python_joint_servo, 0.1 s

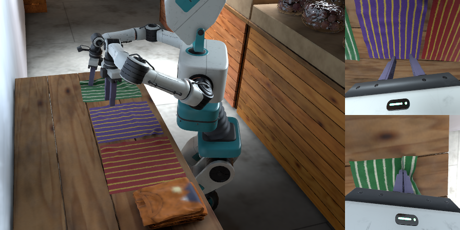R joints 90 37 -94 65 -92 77 -158, 630 -285 815, 18 2 -98, 11 -99 0, 2. L joints 123 27 -109 101 -66 84 -80, 440 110 951, 6 5 -100, -54 84 0, 46. Torso joints 263. Base. Camera 99 1638 1864, 3 -85 -53, -100 -7 6
right.servo_j([1.570, 0.646, -1.635, 1.130, -1.611, 1.344, -2.759])
right.gripper.move(0.002)
left.servo_j([2.148, 0.477, -1.899, 1.767, -1.155, 1.462, -1.392])
left.gripper.move(0.046)
torso.move(0.263)
base.move(0.000, 0.000, 0.000)

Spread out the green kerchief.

right.servo_j([1.562, 0.643, -1.636, 1.126, -1.608, 1.339, -2.762])
right.gripper.move(0.001)
left.servo_j([2.147, 0.475, -1.899, 1.763, -1.155, 1.463, -1.393])
